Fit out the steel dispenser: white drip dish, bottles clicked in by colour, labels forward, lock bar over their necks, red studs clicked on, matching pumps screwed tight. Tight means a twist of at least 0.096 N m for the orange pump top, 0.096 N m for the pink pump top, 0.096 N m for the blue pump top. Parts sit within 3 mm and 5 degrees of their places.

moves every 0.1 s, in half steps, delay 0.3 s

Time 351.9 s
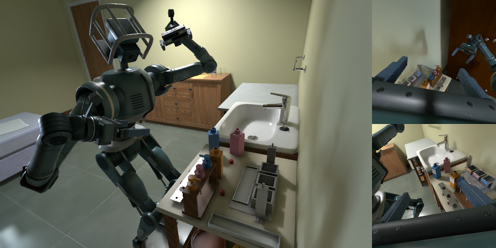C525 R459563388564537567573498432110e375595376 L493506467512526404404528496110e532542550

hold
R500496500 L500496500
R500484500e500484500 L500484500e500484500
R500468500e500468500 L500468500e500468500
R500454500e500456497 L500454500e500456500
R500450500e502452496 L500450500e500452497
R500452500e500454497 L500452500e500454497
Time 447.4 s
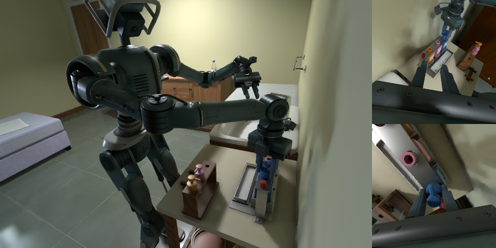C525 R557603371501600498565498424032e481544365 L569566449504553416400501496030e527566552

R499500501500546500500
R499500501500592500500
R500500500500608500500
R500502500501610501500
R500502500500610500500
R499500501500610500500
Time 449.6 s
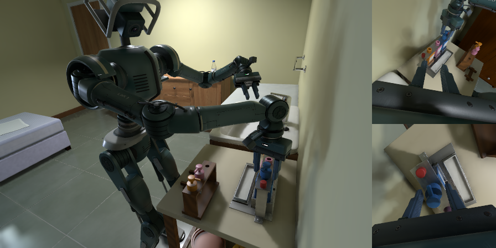C525 R556603371500600498430501572053e481548367 L569566449504553416400501496030e527566552

R500490500
R500482500500492500500
R500486500500456500500
R500496500500418500500
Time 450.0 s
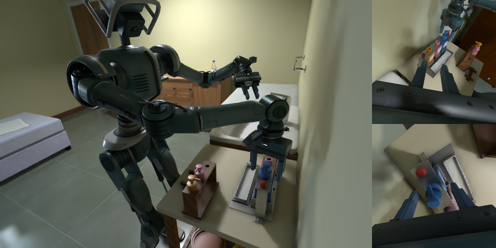C525 R556603371500600498430501571070e481548367 L569566449504553416400501496030e527566552

R501500501500400500500
R501500501500396500500
R500500500500394500500
R500500500500394500500
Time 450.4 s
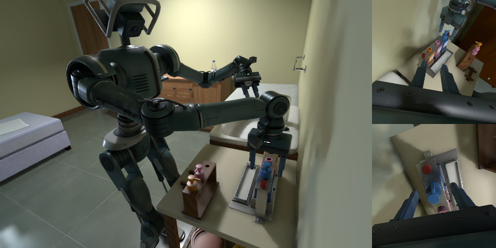C525 R556601371500600498411501546070e481547366 L569566449504553416400501496030e527566552

R500500500500394500500
R500500500500396500500
R500500500500396500500
R500500500500396500500
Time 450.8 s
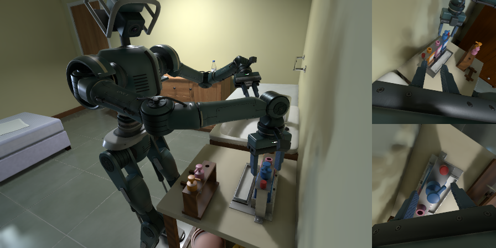C525 R556601371500600498405500469070e481545366 L569566449504553416400501496030e527566552

R500500500500394500500
R500500500500394500500
R500500500500394500500
R500500500500394500500
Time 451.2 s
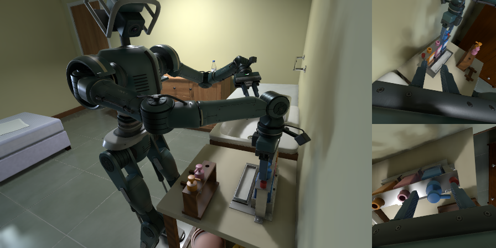C525 R556601371500600498464499407070e481544365 L569566449504553416400501496030e527566552

R500500500500396500500
R500500500500396500500
R500500500500394500500
R500500500500402500470
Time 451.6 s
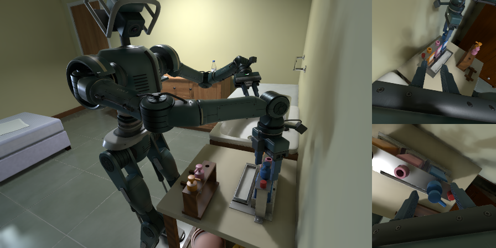C525 R556601371500600498532498405070e481543365 L569566449504553416400501496030e527566552

R500510500500438500500
R500518500
R500514500
hold
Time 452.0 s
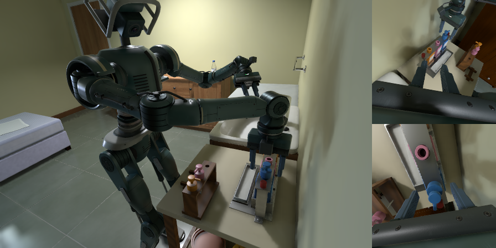C525 R556601371500600498589499454064e481542365 L569566449504553416400501496030e527566552

hold
R500500500500500500487
hold
hold
hold
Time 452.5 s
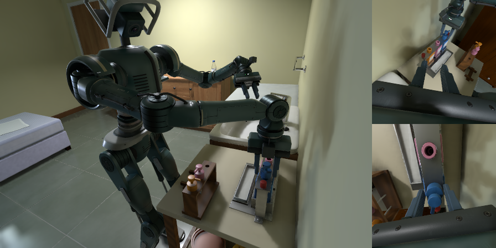C525 R556603371500600498593499463040e482543365 L569566449504553416400501496030e527566552

hold
R500500500500500500494
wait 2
R500500500500546500500
R500500500500592500500e500510503
R499500501500608500500
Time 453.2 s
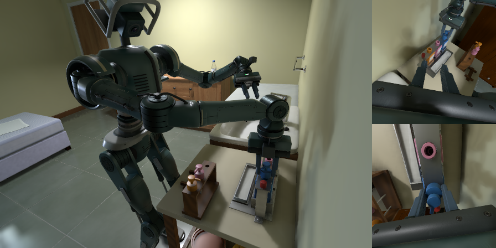C525 R557603371500600498593499463032e482543365 L569566449504553416400501496030e527566552

R499502501500610500500
R500502500500610500500
R500502500500610500500
R499502501500610500500
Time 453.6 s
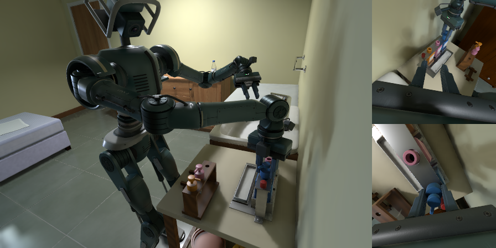C525 R557603371500600498561498421032e481545366 L569566449504553416400501496030e527566552

R499502501500610500500
R500502500500610500500
R500502500501610501500
R500502500500610500500
